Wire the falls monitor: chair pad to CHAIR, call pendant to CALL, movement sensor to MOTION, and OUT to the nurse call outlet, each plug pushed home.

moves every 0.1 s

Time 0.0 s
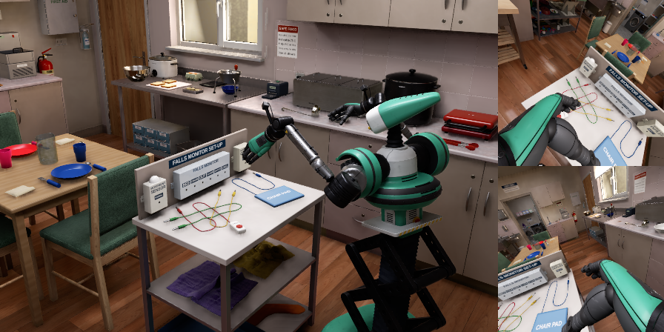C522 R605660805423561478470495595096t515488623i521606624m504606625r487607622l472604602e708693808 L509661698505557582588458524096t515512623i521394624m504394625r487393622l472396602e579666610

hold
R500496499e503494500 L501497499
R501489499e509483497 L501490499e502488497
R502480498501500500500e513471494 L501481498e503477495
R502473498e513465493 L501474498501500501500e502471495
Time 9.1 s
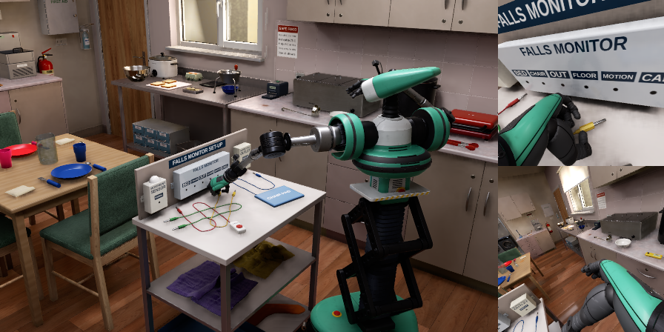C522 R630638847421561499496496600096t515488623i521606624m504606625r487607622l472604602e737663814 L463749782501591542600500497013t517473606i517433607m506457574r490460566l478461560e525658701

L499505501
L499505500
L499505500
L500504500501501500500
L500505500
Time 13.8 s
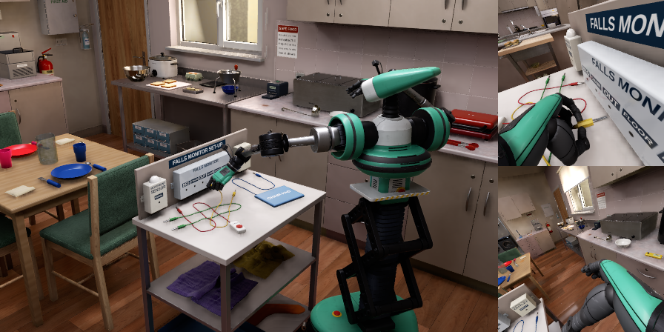C522 R630638847421561499496496600096t515488623i521606624m504606625r487607622l472604602e737663814 L458738770467591527563500578002t518466606i520443608m507455563r490457556l478458551e523661707

L499497496500490500500
L499498497500494500500
L499499498500497500500
hold
L500499500
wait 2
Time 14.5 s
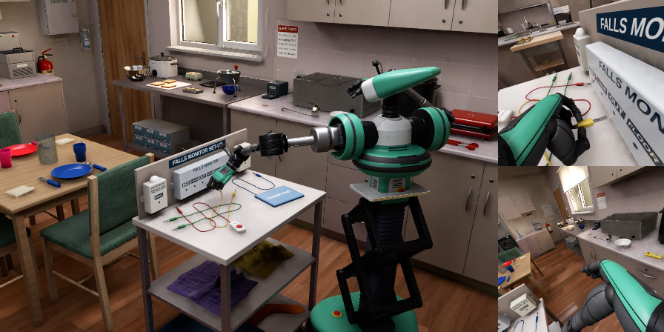C522 R630638847421561499496496600096t515488623i521606624m504606625r487607622l472604602e737663814 L457737768465591524556500583002t518466606i520443608m507455563r490457556l478458551e523661708

hold
L498499501
L496498502
L495497503
L496498503
hold
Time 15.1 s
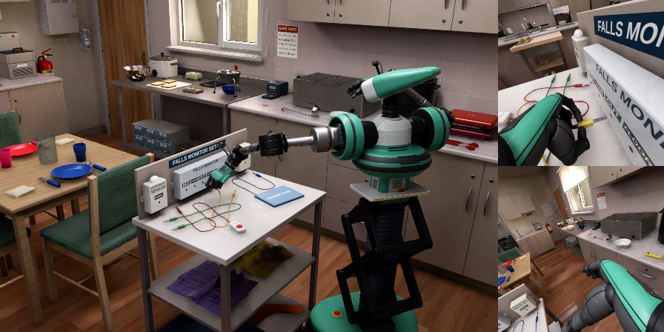C522 R630638847421561499496496600096t515488623i521606624m504606625r487607622l472604602e737663814 L455736769465591524556500583002t518466606i520443608m507455563r490457556l478458551e523662710

hold
L500499500
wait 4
L499500500
L498500501
L497500502t502493497
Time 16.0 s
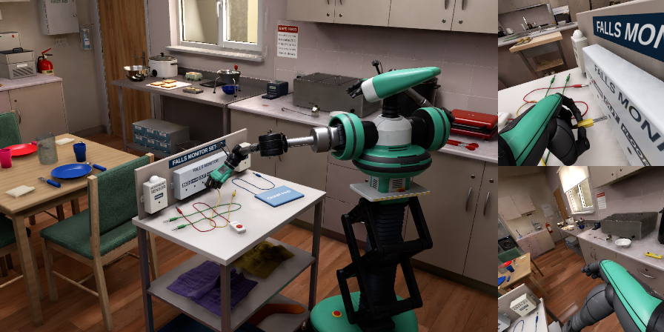C522 R630638847421561499496496600096t515488623i521606624m504606625r487607622l472604602e737663814 L455736770465591524556500583002t518466606i520443608m507455563r490457556l478458551e523662710

L496500503
L495499503
L496499504
L498499505
L499499505
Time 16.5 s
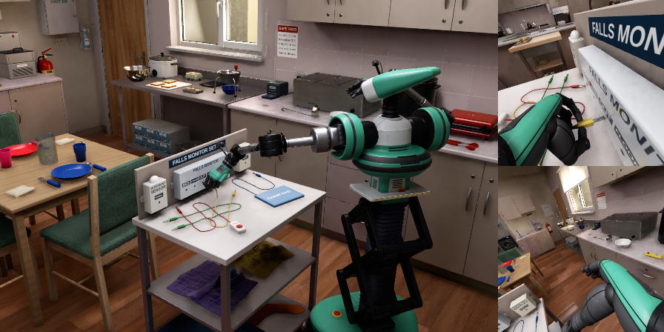C522 R630638847421561499496496600096t515488623i521606624m504606625r487607622l472604602e737663814 L453736771465591524556500583002t518466606i520443608m507455563r490457556l478458551e523663712

L498499504
L497500504
L496500504
L496499505
L496499504t502491496i501509495
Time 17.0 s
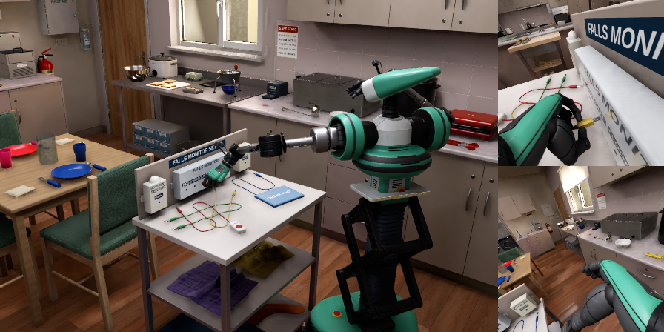C522 R630638847421561499496496600096t515488623i521606624m504606625r487607622l472604602e737663814 L451736774465591524556500583002t519466606i520443608m507455563r490457556l478458551e523664715

L496500504t501493497i500507496
L495500504t501492496i500508495
L496500504t501490495i501510494
Lt502489494i502511494
Lt503487493i503512493
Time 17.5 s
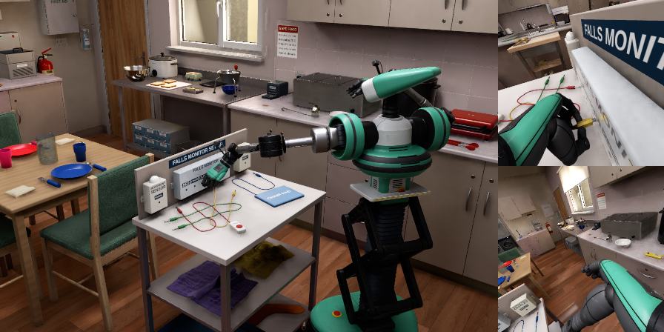C522 R630638847421561499496496600096t515488623i521606624m504606625r487607622l472604602e737663814 L450736775465591524556500583002t518466606i518443607m507455563r490457556l478458551e523665717

Lt503486493i503514492
Lt503484492i503515491
L499500502
L498500502
L497501503i503516490
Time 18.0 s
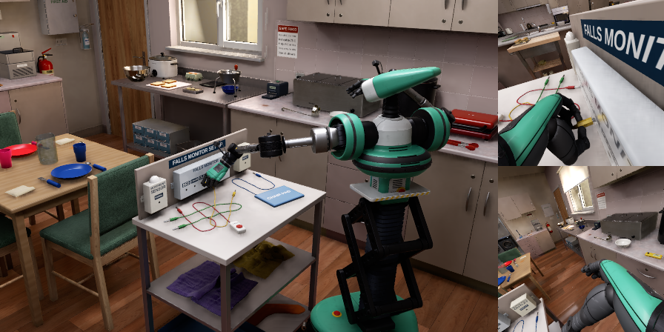C522 R630638847421561499496496600096t515488623i521606624m504606625r487607622l472604602e737663814 L449736775465591524556500583001t518465606i519443607m507455563r490457556l478458551e523665717

L496501505
L495500506
L495500506500500500500
L495501506
L494501506
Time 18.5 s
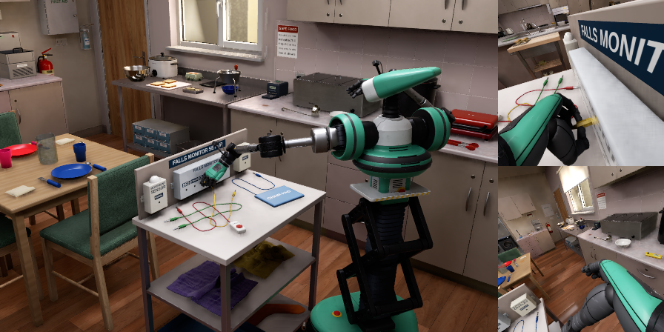C522 R630637846420561499496495600096t515488623i521606624m504606625r487607622l472604602e737663814 L448736776465591524556500583001t517465606i518443607m507455563r490457556l478458551e523666719

L493501507
L493501507t503485491
L493501507
hold
hold
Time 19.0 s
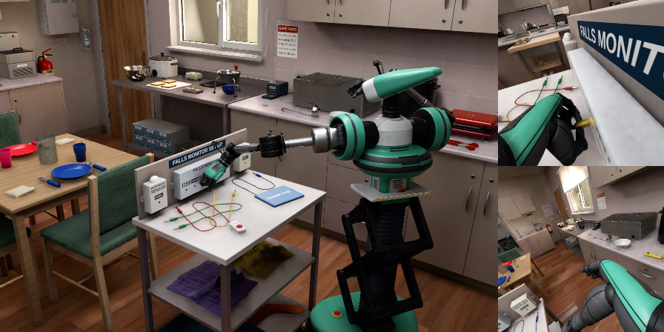C522 R631637846420561499496495600096t515488623i521606624m504606625r487607622l472604602e737663814 L447736776465590524555500583001t515465605i518442607m507455563r490457556l478458551e523667720

hold
L497501503
L499500500
L501500499
L502500498
hold
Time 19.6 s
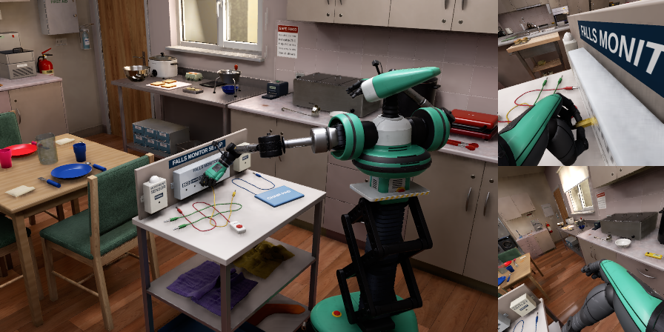C522 R630638847421561499496496600096t515488623i521606624m504606625r487607622l472604602e737663814 L448736776465590524556500583001t516465605i518443607m507455563r490457556l478458551e523666718

hold
Lt502489494i502512493m500499499r500499499
Lt502493497i502508496
L500499500t501496498i499506497
L499499501t499498499i495503498m500501500r500501500
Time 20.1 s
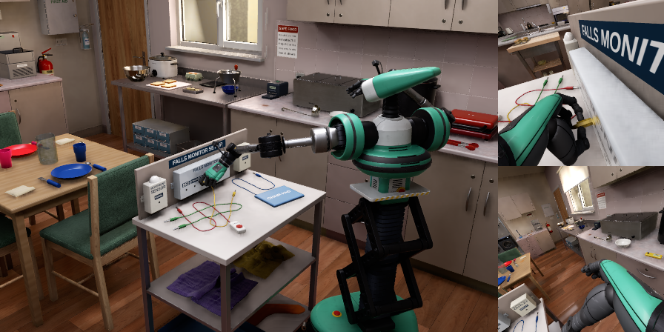C522 R630638847421561499496496600096t515488623i521606624m504606625r487607622l472604602e737663814 L448736776465591524556500583002t517465606i521442608m507454562r490456555l478458550e523666718

L499500501t499500500i498500499m500501501
Lt500501500i500499499
L500499499t500502500i500499499
L502494497t501503500i500499499
L504488496t500506501i499494499m500500502r500500502l500501501
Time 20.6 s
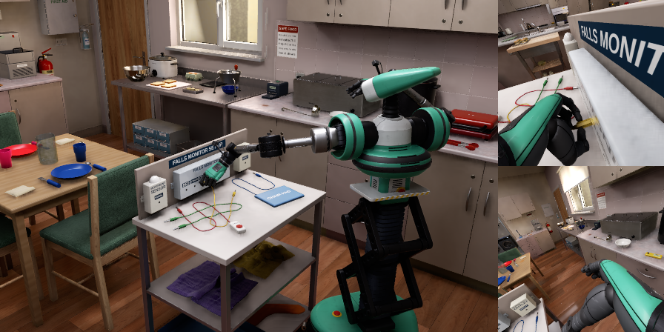C522 R630638847421561499496496600096t515488623i521606624m504606625r487607622l472604602e737663814 L448736776465591524556500583005t516468606i519440607m507455563r490457556l478458550e523666718

L508485497500503500500t501506500i499493500m500501506r500501504l500501503
L511486498500506500500t501503500m500502507r500503504l501503504
L515491499500510500500m500501507r500502506l501502505
L518497500500513500500i499500500m500500505r500500504l500501503
L520503502500515499500r500500504l500500502
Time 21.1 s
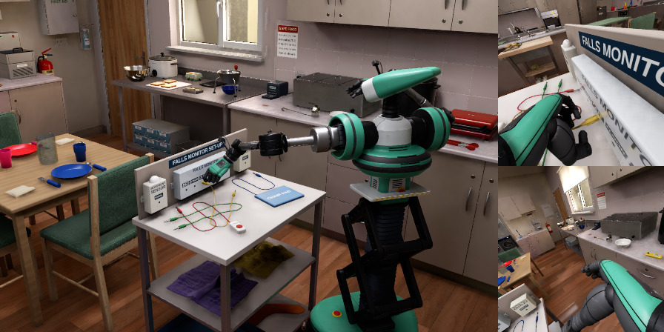C522 R630638847421561499496496600096t515488623i521606624m504606625r487607622l472604602e737663814 L453730775467590527564500576012t517473606i518433607m507457571r490460562l479461556e523661709

L521506503500517499500m500499502l500500502
L522508504500518500500r500500502l501501502
L523509504500519500500r500500502l501500502
L522510504500519500500
L522510504500519499500l500500501
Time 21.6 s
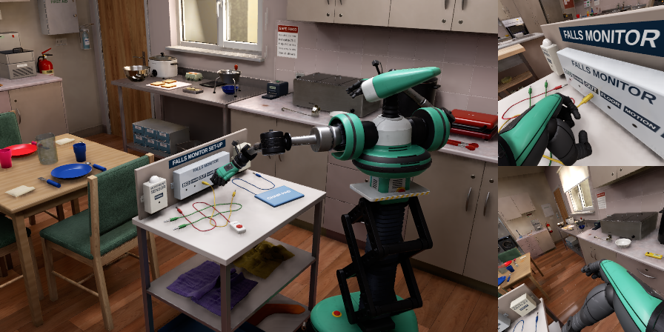C522 R630638847421561499496496600096t515488623i521606624m504606625r487607622l472604602e737663814 L466734778479591536587501550013t517472606i517433607m507456574r490460566l479461559e525656700

L521510504500519499500l500500501
L520511504500519500500
L518512503500519500500e503497489
L515512502500519500500e502500490
L513514502501519499500e503498493
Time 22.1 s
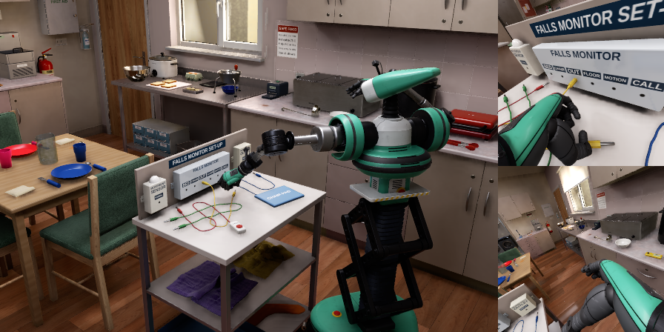C522 R630638847421561499496496600096t515488623i521606624m504606625r487607622l472604602e737663814 L476741780492591541598501517013t517472606i517433607m507456574r490460566l479461560e526654695

L511513502501518499500e501497496
L510515500500516500500
L507510501500513500500
L505508500500509500500
L502505500500506500500
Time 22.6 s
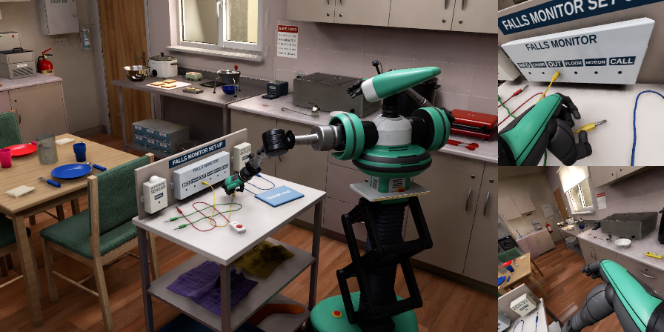C522 R630638847421561499496496600096t515488623i521606624m504606625r487607622l472604602e737663814 L481747781504591542600500491013t517472606i517433607m507456574r490460566l479461560e527654694

L501502500500504500500
L501501500
hold
hold
L500501501
L500503501501501500500
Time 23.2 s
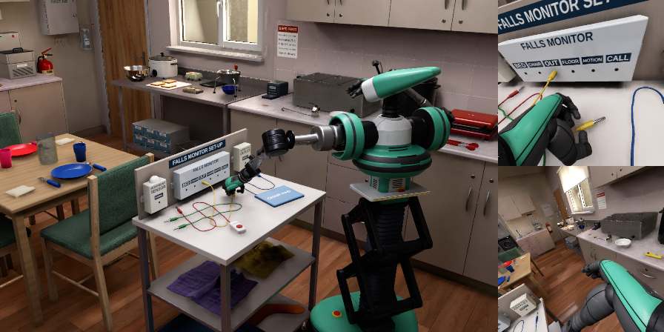C522 R630638847421561499496496600096t515488623i521606624m504606625r487607622l472604602e737663814 L482748781505591541599500488013t517472606i517433607m507456574r490460566l479461560e526654694

L500504502501502500500
L500505502500502500500
L501505501
L501505500500501500500
L500505500
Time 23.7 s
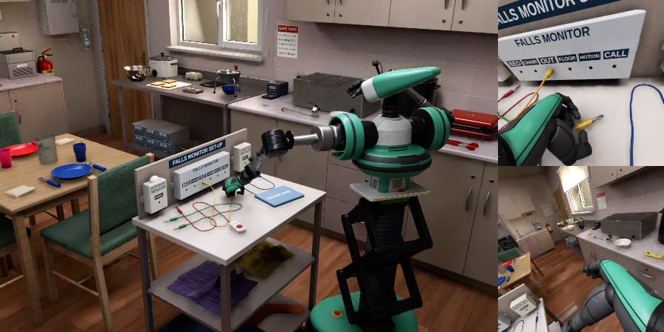C522 R630638847421561499496496600096t515488623i521606624m504606625r487607622l472604602e737663814 L482751782506591542599500485013t517472606i517433607m507456574r490460566l479461560e526655695

L500505500
L500505500
L500505500
L500505500
L500506500
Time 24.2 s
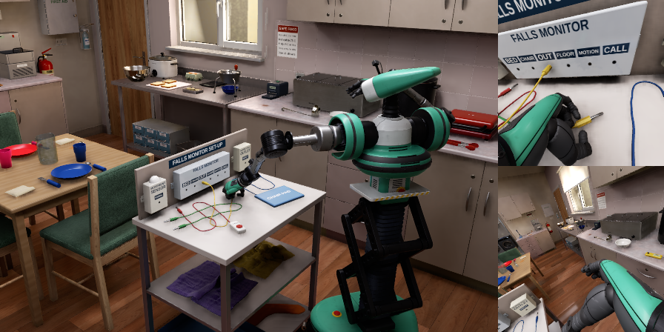C522 R630638847421561499496496600096t515488623i521606624m504606625r487607622l472604602e737663814 L482753782506591542599500485013t517472606i517433607m507456574r490460566l479461560e526656697

L500506500
L500499500
Lt499501501
Li500500501
hold
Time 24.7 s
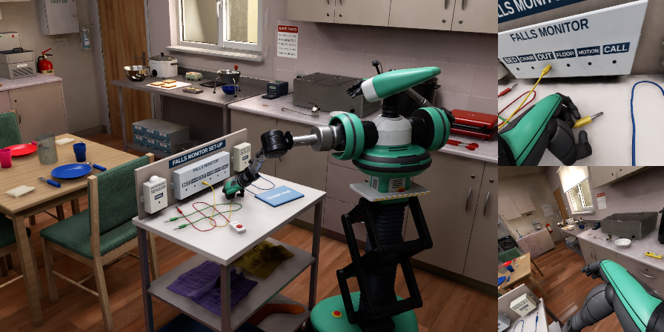C522 R630638847421561499496496600096t515488623i521606624m504606625r487607622l472604602e737663814 L482753782506591542599500485013t517473606i517434607m507456574r490460566l479461560e526656697

L501500499
hold
Lt500496500i500505500
L500501500t500495500
L500502500i501505500
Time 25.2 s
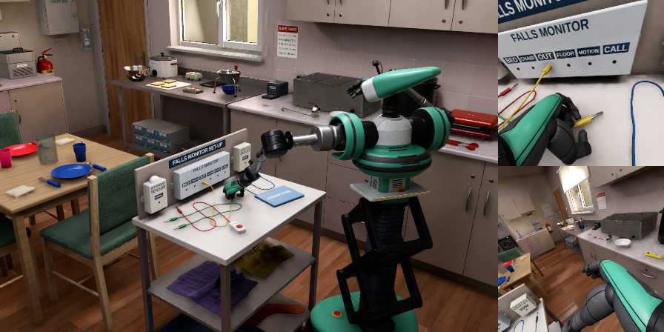C522 R630638847421561499496496600096t515488623i521606624m504606625r487607622l472604602e737662814 L482753782506591542599500485009t517470606i518437608m507456574r490460566l479461560e526656697

Li500505500
Lt500498500i501505500
Lt500498500i501505500
Lt500499500i500501500
Lt501493497i501507496m500500498r500500498l500500498
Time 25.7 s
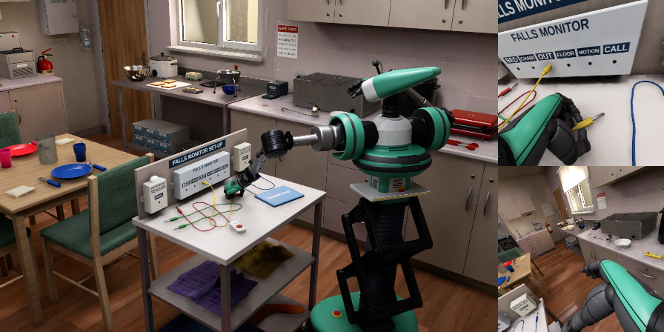C522 R630638847421561499496496600096t515488623i521606624m504606625r487607622l472604602e737663814 L482753782506591542599500485004t518468606i519442608m507456574r490460566l479461560e526656697

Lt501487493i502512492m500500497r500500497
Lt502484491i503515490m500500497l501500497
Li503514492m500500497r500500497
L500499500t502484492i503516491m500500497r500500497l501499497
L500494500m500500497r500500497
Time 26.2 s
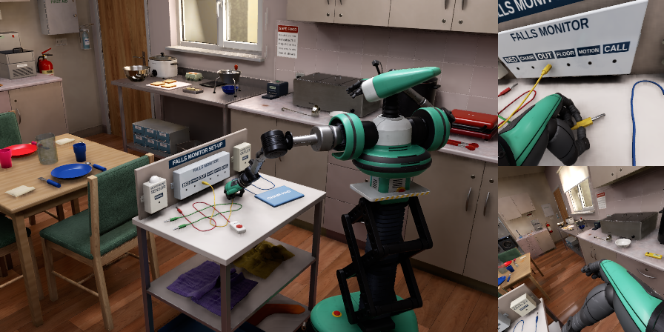C522 R630638847421561499496496600096t515488623i521606624m504606625r487607622l472604602e737663814 L482754782506591542599500485001t518465605i519443607m507456569r491460562l479461556e526656697

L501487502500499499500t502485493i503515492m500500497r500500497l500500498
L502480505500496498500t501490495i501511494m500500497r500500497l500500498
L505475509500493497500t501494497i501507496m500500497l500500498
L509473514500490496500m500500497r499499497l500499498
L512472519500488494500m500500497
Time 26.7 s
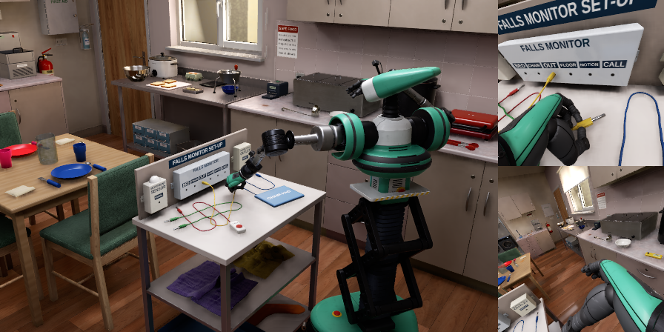C522 R630638847421561499496496600096t515488623i521606624m504606625r487607622l472604602e737662814 L484744785506590542600496494001t518466606i518443608m507456565r490460558l479460552e526654695

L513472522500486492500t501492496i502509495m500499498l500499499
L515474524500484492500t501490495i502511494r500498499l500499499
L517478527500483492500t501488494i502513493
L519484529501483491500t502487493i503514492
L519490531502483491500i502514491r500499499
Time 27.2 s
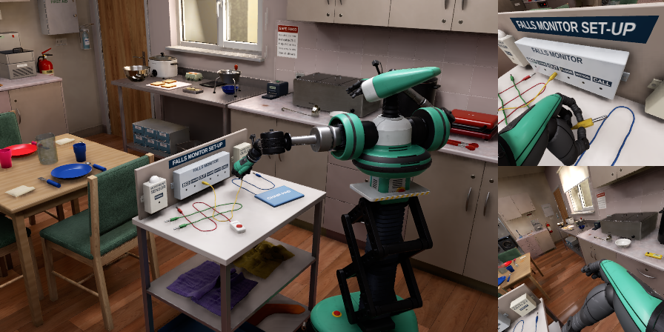C522 R630638847421561499496496600096t515488623i521606624m504606625r487607622l472604602e737662814 L492731798507589545596481522002t517466606i521443608m507455563r490458556l478459551e524657702

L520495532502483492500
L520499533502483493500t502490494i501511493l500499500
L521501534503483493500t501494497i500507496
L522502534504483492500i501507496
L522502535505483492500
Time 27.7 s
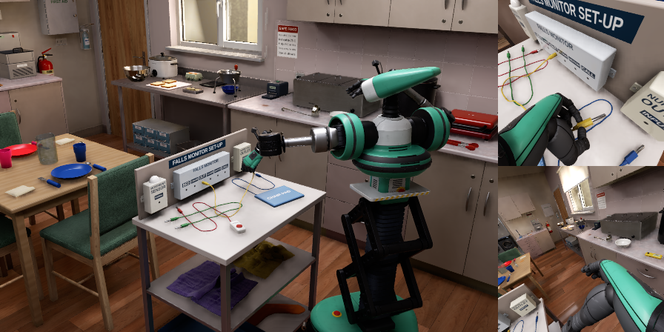C522 R630638847421561499496496600096t515488623i521606624m504606625r487607622l472604602e737662814 L503731816504585552581466548002t518466606i518443608m507455563r490457556l478458551e523665720

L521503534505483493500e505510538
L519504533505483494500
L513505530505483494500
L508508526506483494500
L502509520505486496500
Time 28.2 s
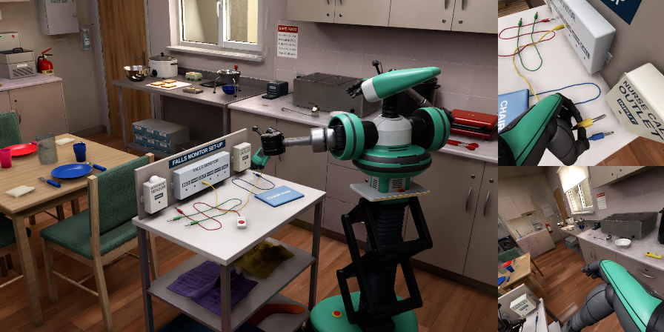C522 R630638847421561499496496600096t515488623i521606624m504606625r487607622l472604602e737663814 L510733833497580560558452566002t517466606i518443608m507455563r490457556l478458551e526670738

L499508514504489497500
L497506508503493498500
L498504504503495499500
L499502502
hold
